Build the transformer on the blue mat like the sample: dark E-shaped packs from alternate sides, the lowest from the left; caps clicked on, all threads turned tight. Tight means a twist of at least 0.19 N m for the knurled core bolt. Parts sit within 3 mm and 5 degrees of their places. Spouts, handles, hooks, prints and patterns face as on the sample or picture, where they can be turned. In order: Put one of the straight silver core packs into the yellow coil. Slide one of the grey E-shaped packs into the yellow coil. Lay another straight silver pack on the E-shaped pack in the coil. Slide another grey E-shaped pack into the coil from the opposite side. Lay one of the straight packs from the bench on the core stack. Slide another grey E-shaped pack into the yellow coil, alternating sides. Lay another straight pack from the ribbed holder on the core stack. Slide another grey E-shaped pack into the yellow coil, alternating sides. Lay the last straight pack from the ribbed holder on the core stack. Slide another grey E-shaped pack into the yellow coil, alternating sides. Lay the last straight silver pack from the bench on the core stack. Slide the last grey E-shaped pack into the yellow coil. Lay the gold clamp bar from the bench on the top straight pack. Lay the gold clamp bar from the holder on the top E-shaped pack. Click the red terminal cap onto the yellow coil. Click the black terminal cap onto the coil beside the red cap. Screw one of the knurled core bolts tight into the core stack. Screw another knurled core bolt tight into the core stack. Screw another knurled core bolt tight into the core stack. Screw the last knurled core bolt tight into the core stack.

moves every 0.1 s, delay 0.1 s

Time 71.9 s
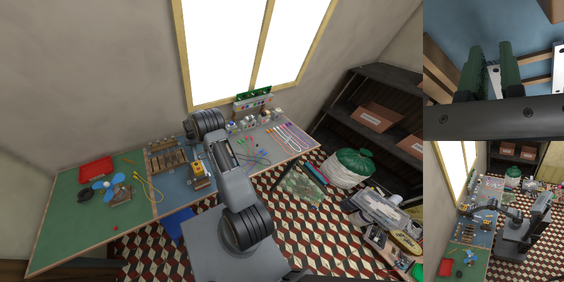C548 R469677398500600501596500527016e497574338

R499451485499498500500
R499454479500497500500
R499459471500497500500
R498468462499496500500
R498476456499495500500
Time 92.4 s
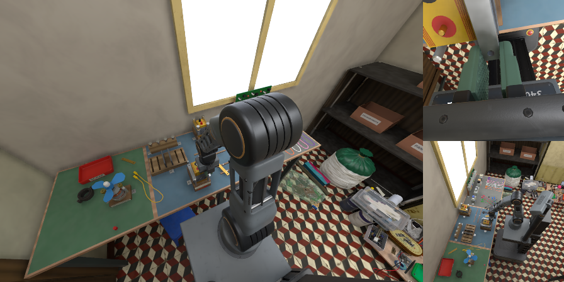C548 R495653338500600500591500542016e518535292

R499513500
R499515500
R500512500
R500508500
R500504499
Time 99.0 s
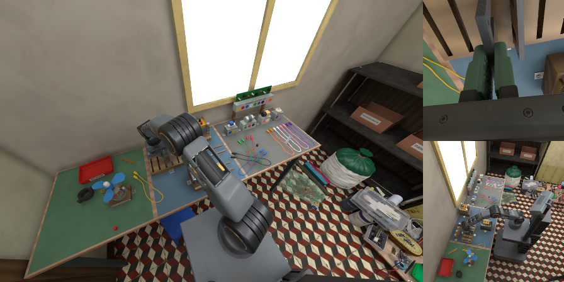C548 R428658370509599505590490542007e479568320

R523478478511500474500
R528495475513500470500
R530509475514500468500
R529513475514500469500
R524498476513500472500
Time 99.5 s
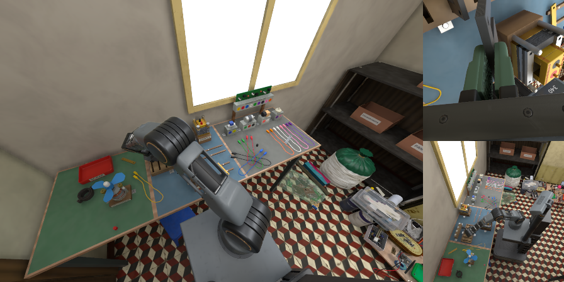C548 R442653358555579526572439533007e474564309

R519479478511500475500
R516475476511500475500
R516483474512500473500
R516495471513500470500
R515505470513500470500
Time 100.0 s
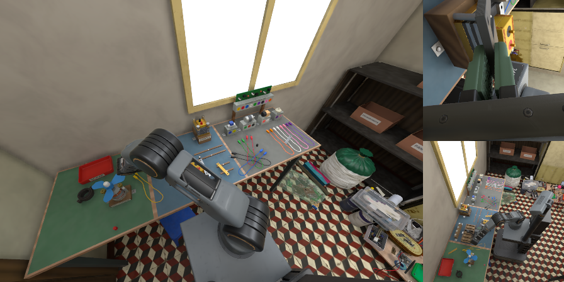C548 R452646345584538539535408516007e468567302

R512519475511500475500
R509529482508500482500
R506529490505500489500
R503522495502500495500
R501511498
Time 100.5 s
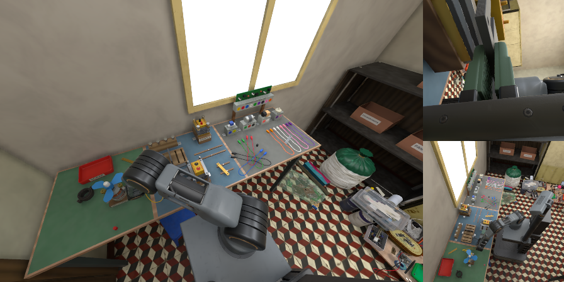C548 R457657335590501543501400500007e457585299

hold
hold
R504501502500500499500
R508502504501500499500
R510502505501500499500
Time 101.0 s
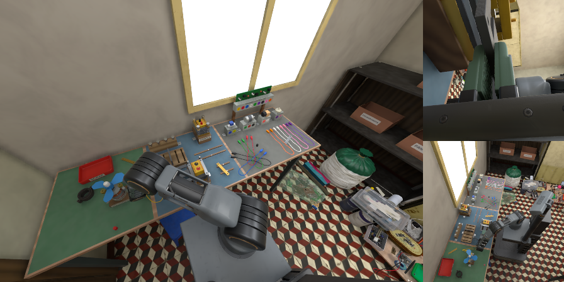C548 R458659336590500543500400500007e456587300

R510500505
R510499505
R511499505
R513499506
R514499506
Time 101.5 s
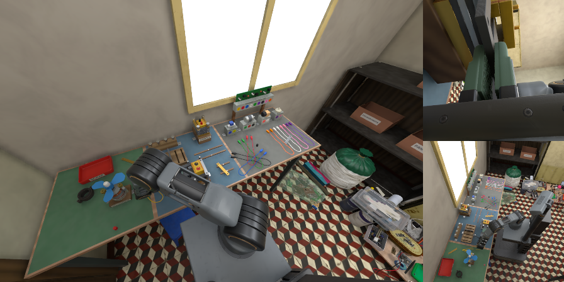C548 R464660338590500543500400499007e457586302

R514499506
R513500506
R511500505
R507500503
hold
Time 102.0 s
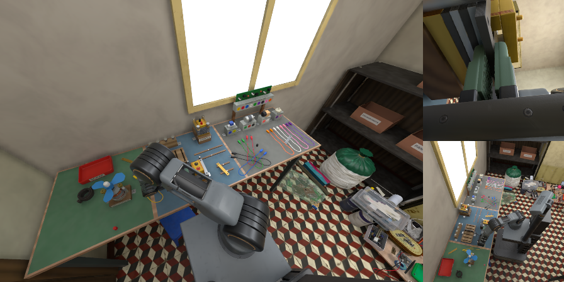C548 R470660341591500542500400499007e459584305

hold
R500499500
hold
R500500500500500500510
R500500500500500500506
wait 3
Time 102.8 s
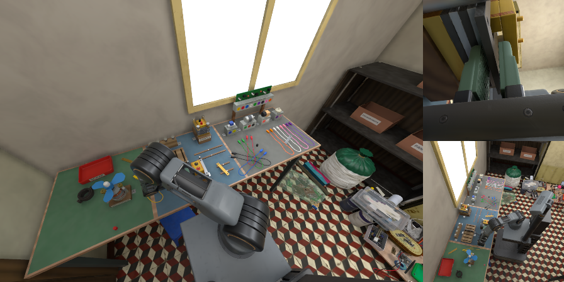C548 R471660342590500543500400499017e459584306

hold
hold
hold
R494500497
R488499495
R490495495
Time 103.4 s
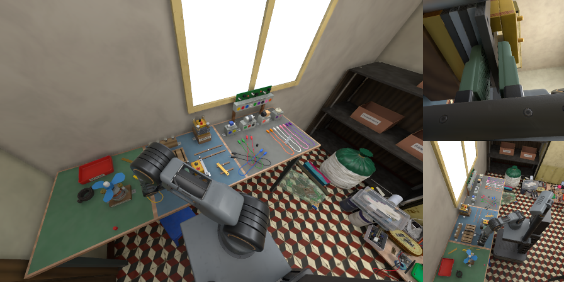C548 R470660341591500543500400499013e459584305

R496491498
R504492502
R508495504
R509498504
R508499503
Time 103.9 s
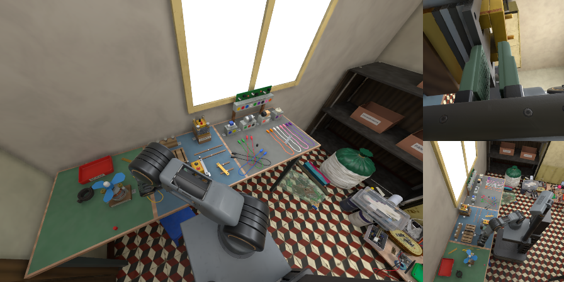C548 R469657341590500543500400499013e460582304

R505500502
R503500502
hold
hold
hold
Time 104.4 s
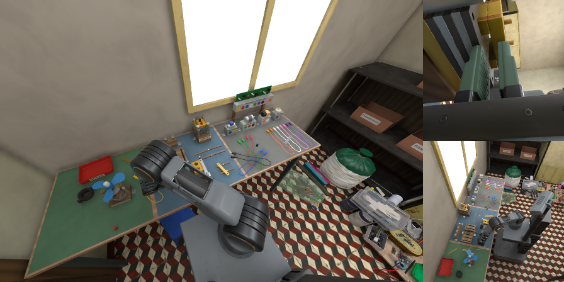C548 R471657342591500543500400499013e460581305

R494496497
R489489495
R490475495
R495462498
R499455500
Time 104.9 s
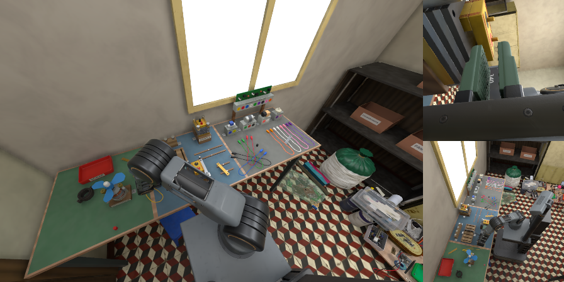C548 R468649340590500543500400499013e461578303

R500457500
R500467500
R500478500
R500489500
R500496500
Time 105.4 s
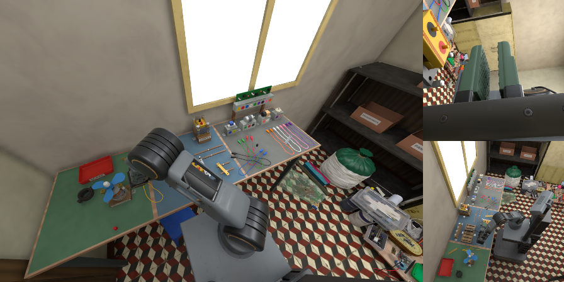C548 R468632340590500543501400499013e469564300

hold
hold
B498500499
B491500494
B480500487
B469501481
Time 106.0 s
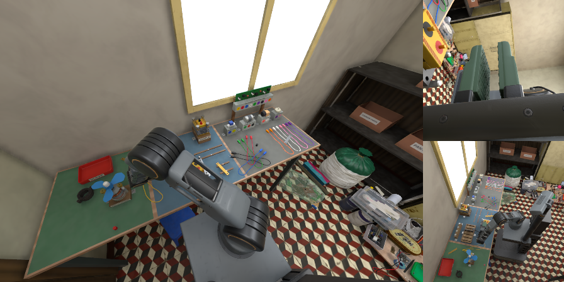C548 R468632340590500543500400499013e469564299

B460501477
R501500500 B452501472
B445501468
B439502462
B434502458
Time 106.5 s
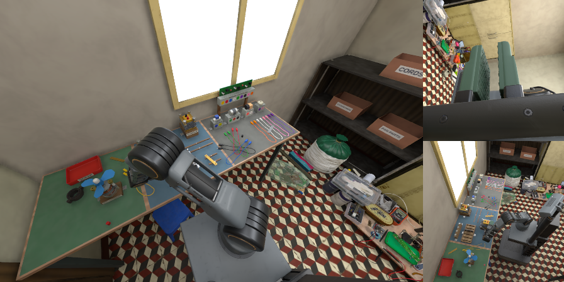C548 R468632340591500543500400499013e469564300

B431503457
B431503457
B432503457
B434502460
B438502462
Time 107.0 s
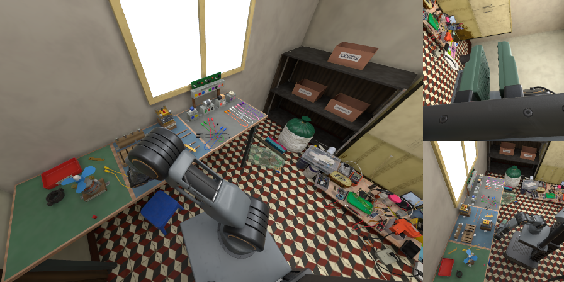C548 R468632340590500543500400499013e471564297

B444502464
R500500501 B451502467
B459501475
B468501482
B478501487
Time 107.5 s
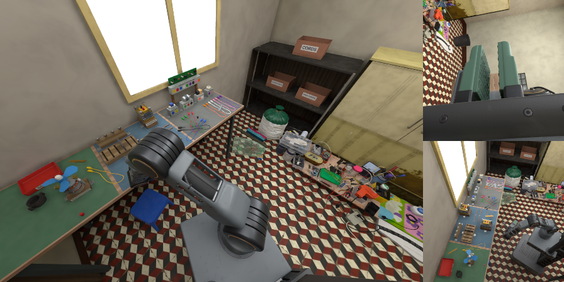C548 R468631340590500543500400499013e470564299

R499500501 B489500492
hold
hold
hold
hold
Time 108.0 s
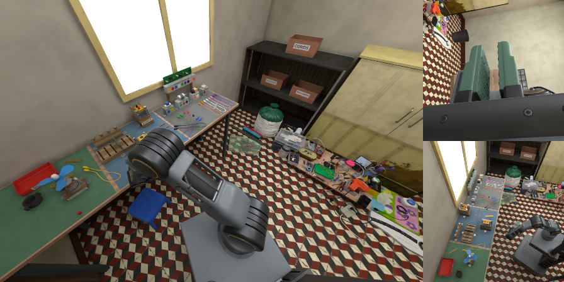C548 R468631340590500543500400499013e469564300

B501500500
B506500499
B516500497
B527500494
B537500490
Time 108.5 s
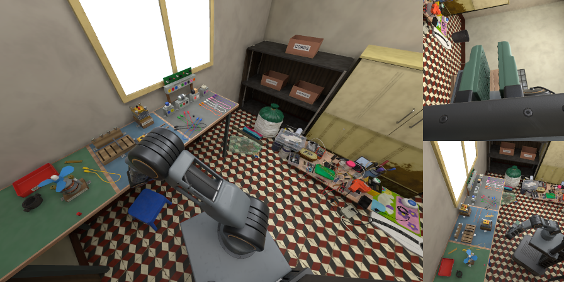C548 R468631341590500543500400499013e469564300

B545499488
B553499486
B560499487
B565499488
B568499487
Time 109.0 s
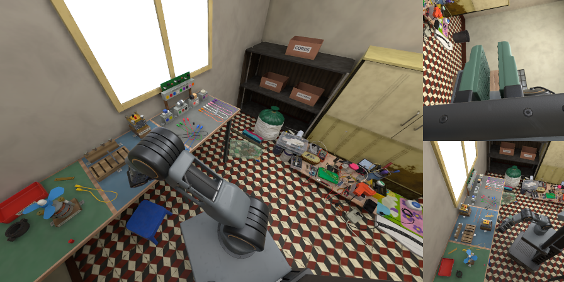C548 R468631340590500543500400499013e469564300

B569499487
B568499487
B566499487
B562499488
B556499490
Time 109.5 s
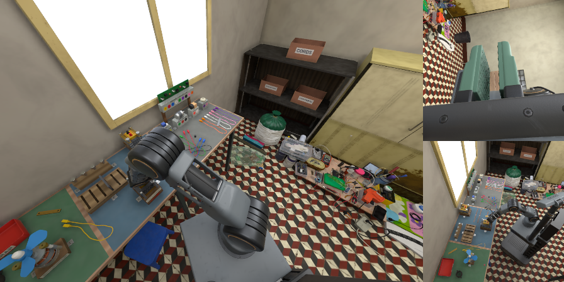C548 R468631340590500543500400499013e469564300

B548499492
B540499493
B531500495
B520500498
B509500499
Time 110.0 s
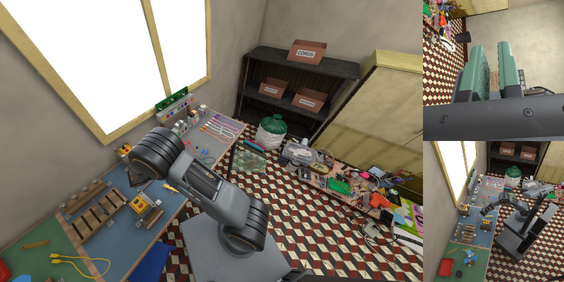C548 R468632340591500542500400499013e469564299

hold
hold
hold
hold
R505504507500501504519
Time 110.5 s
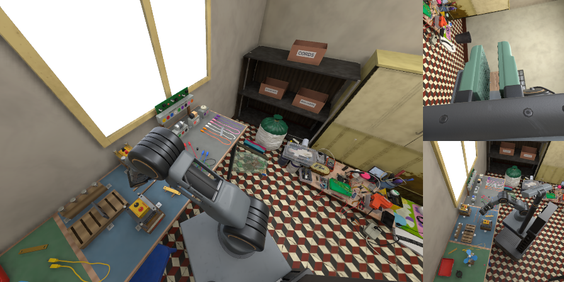C548 R468631340590500543500400499013e469564300

R510509516499503508500
R517514527498504514500
R521518536498505518500
R525521541498506521500
R525523543497507522500
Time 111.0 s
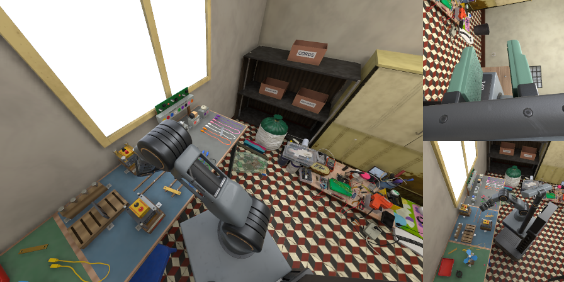C548 R474637351591518537519402501032e474562306

R525523543497507523500
R525522543498506523500
R524522543498506523500
R524522543497506523500
R524522543497506523500
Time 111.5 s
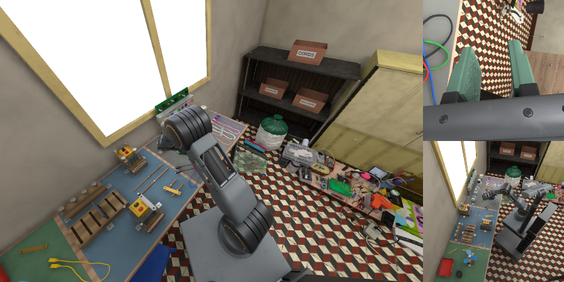C548 R487649374580555524556417501032e486560319

R523522544498506523500
R523522544498506522500
R523521544498506522500
R523521544497506523500
R522521544497506523500
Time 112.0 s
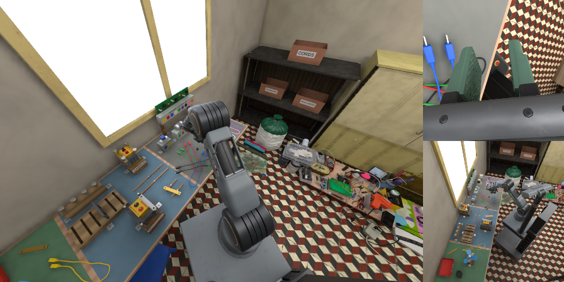C548 R499661398554584512584447496032e500565333

R522521544498506523500
R522520543498507522500
R521519541498506521500
R519518538498505520500
R514514530499504516500
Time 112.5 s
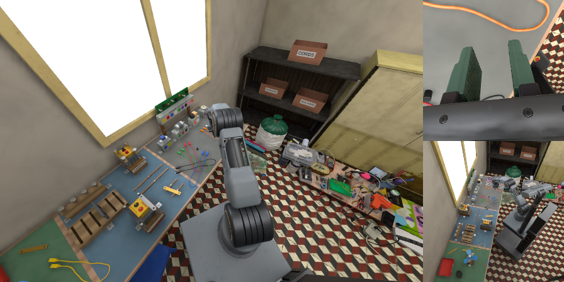C548 R511671421517598503598483487032e515580347

R509509520499503511500
R504504510499501506500
hold
hold
hold
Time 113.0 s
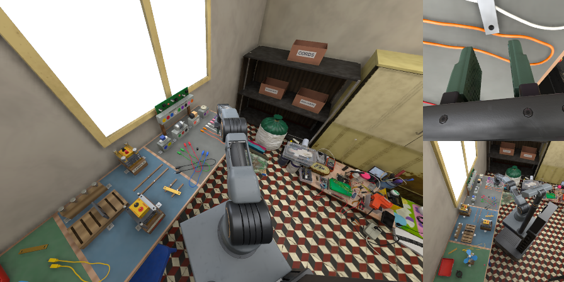C548 R515675430500600500598500483032e521594352

R499508500501501500493
R500516500
R500521499
R500522500
R500519500
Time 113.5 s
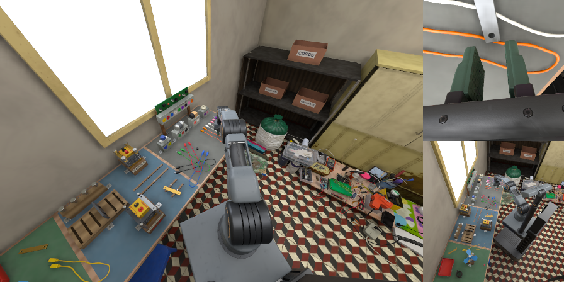C548 R515681430500600501598500482025e521597352

R500514500
R500506500
R500502500
hold
hold
R500500500500500499494
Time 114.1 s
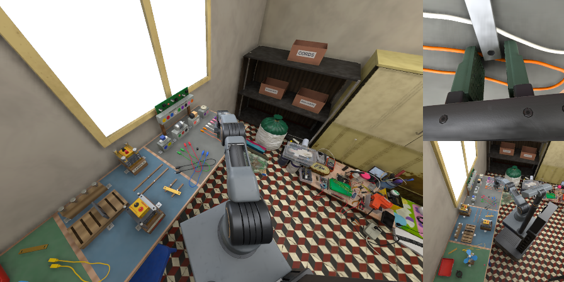C548 R515687430500600501598501482025e521601353

hold
R500500500500500500500
R500500500
R500500500500500500494
hold
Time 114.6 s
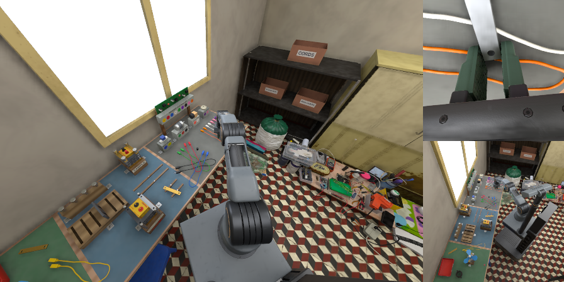C548 R515687430500600501598500482017e521601353

R500500500500500500494
hold
R500500500500500500494
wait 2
R500490500
R499480498
R493472489500497500500
R486472476500494500500
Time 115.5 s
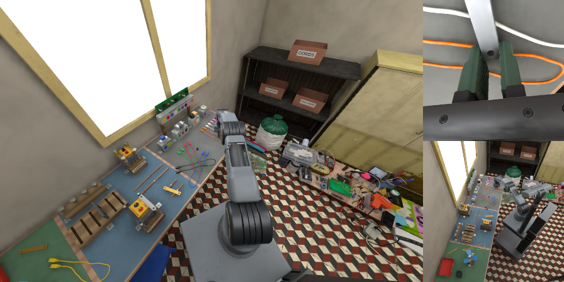C548 R515682430500600501598500482016e520594352

R479477465500492500500
R474484456500491500500
R472488453500490500500
R472488452500489500500
R472489452499489500500
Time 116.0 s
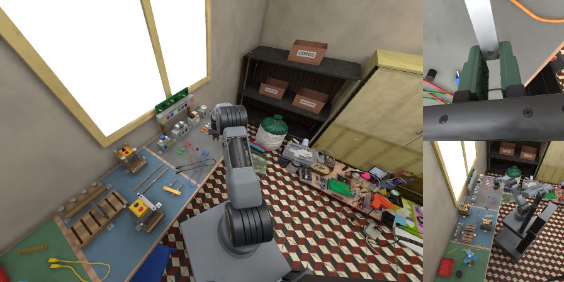C548 R504672411500600502600500496016e516573343

R472489453499489500500
R472489453500490500500
R472489453500490500500
R472489453499489500500
R471489453499489500500
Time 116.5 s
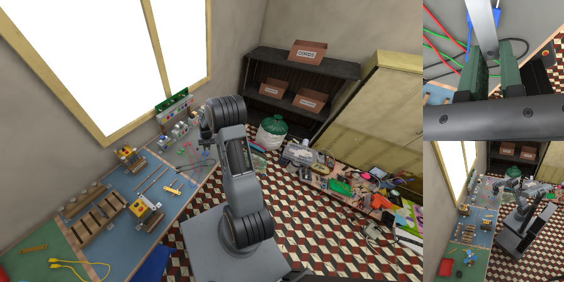C548 R490667386500600502599500516016e509556328

R471489453500489501500
R472489453500489501500
R472489453500489500500
R471489453499490500500
R471488453499490500500
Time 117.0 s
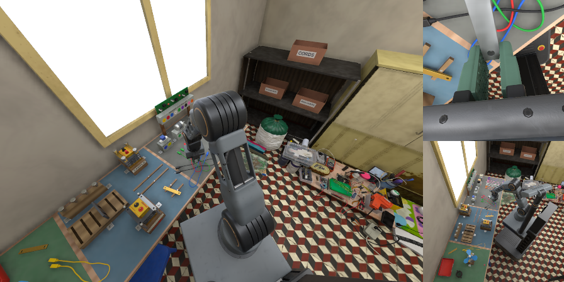C548 R474660357500600502593500537016e503545309

R472488453500489500500
R471489453500489500500
R471489453500490501500
R471489453499490501500
R471489453499489500500
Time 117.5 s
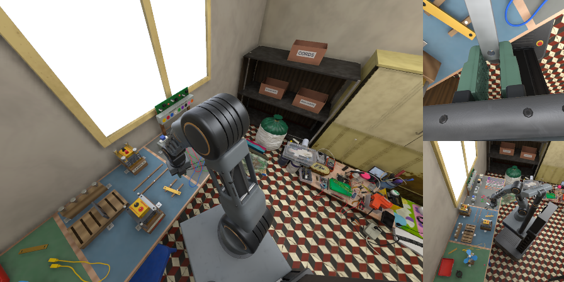C548 R461655334499600502585499553016e502540297

R470489454500489500500
R470488453500489500500
R471488453499489500500
R471488453499490501500
R470489453500490501500
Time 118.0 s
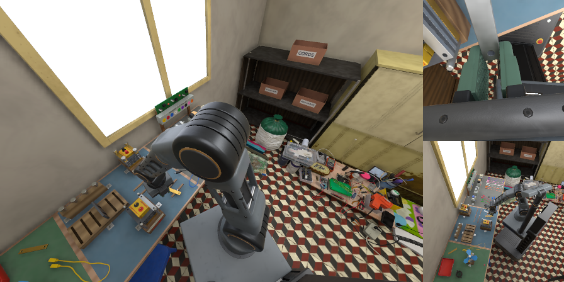C548 R446649309500600501573499569016e501538286

R470490453500489500500
R471497454499490500500
R474505459499491501500
R482511472500494501500
R490514485500497500500
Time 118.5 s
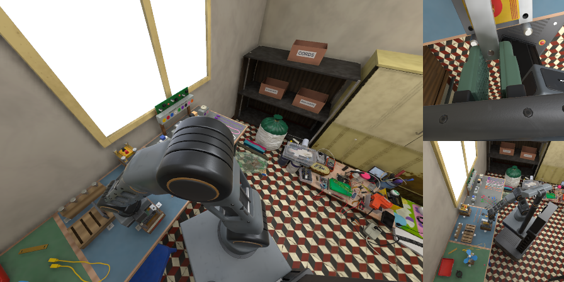C548 R432647283499600501558500582016e494540278

R495510495
R498504499
hold
hold
R500504500500499500500
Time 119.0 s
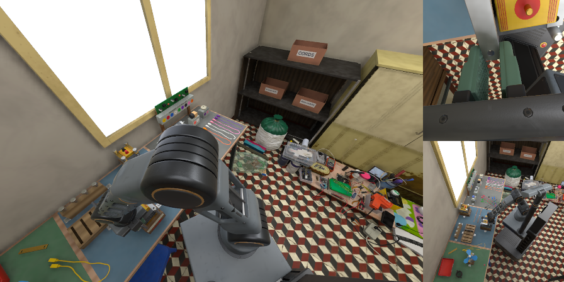C548 R430651281499600501557500582016e491542277

R500509500499498500500
R500511500
R500511501500500501500
R501509501
R501509501
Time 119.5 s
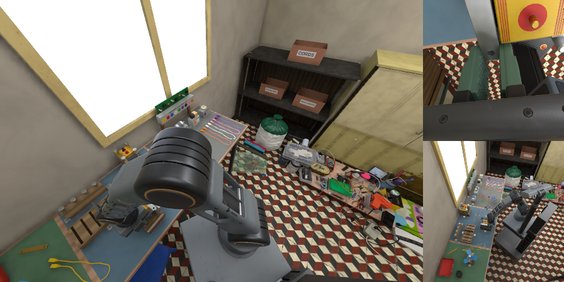C548 R430656281498600500555501583016e488543278

R500508500
R500507500
hold
hold
hold
R500500500500500500510
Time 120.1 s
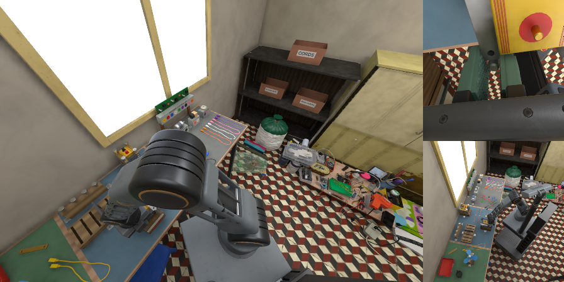C548 R430659281498600500555501583016e486544278

R500500500500500500505
hold
hold
hold
hold
R500492500500500500509
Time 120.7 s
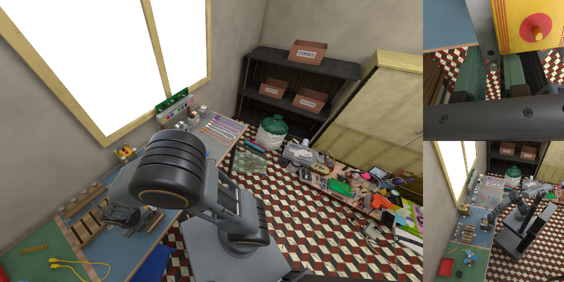C548 R430659281498600500555501583021e486545278

R499483501
R498473501
R493468502
R477478505
R461493508
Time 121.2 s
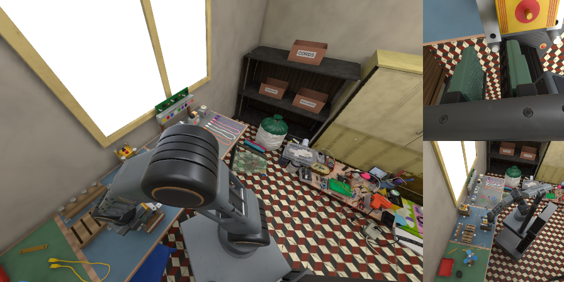C548 R429649281498600500555501583030e492541278

R453506510
R453510510
R454513510500500500500
R454515511
R454517511
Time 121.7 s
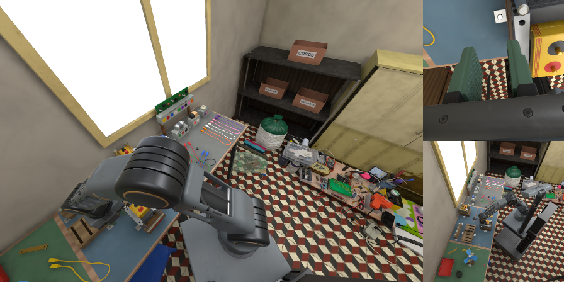C548 R404651286499600500556500583030e472555281

R456518510
R459519509
R463518508
R472513506
R481508504
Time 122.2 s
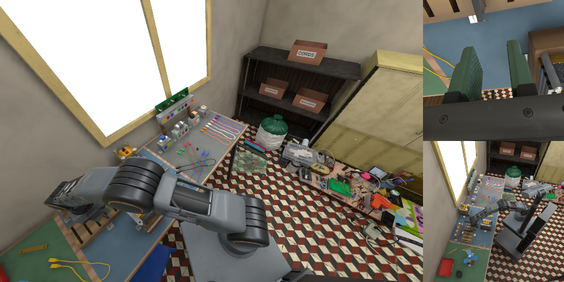C548 R384659290499600500556500583030e459571283

R490504502
hold
hold
hold
R495503503500500500494
